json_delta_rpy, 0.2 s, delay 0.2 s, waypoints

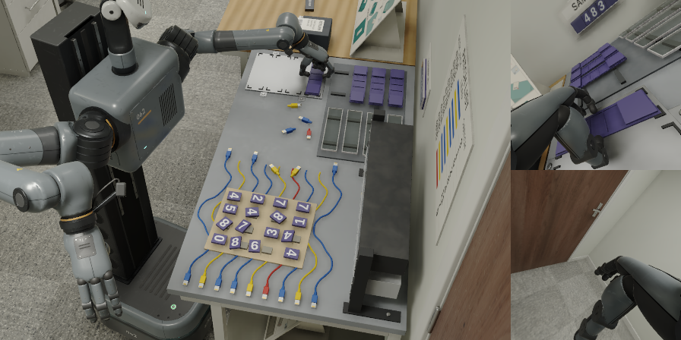R 359 -518 313, 0 0 -100, 71 -71 0, 96, tips 17 -13 122, 29 106 123, 6 107 125, -18 107 121. L 335 636 8, 2 -2 -100, -90 -43 -1, 26, tips 17 -18 108, 27 -75 109, 6 -45 64, -14 -42 57. Base. Camera 902 -933 1296, -31 61 -73, 89 45 -1

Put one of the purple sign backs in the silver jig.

{"right": {"position": {"x": -0.2, "y": 0.3, "z": 0.5}, "rotation": {"roll": -0.2, "pitch": 0.0, "yaw": 0.5}}, "left": {"position": {"x": 0.1, "y": 0.0, "z": 3.1}, "rotation": {"roll": -0.1, "pitch": 0.7, "yaw": 0.0}, "grip": 0.29, "thumb": {"thumb_x": 0.1, "thumb_y": 2.1, "thumb_z": 0.1}, "index": {"index_x": 0.0, "index_y": -2.0, "index_z": 0.0}, "middle": {"middle_x": 0.0, "middle_y": -0.6, "middle_z": 0.3}, "ring": {"ring_x": 0.1, "ring_y": 0.0, "ring_z": -0.1}}, "base": {"forward": -0.1, "left": 0.0, "turn_left": 0.0}}
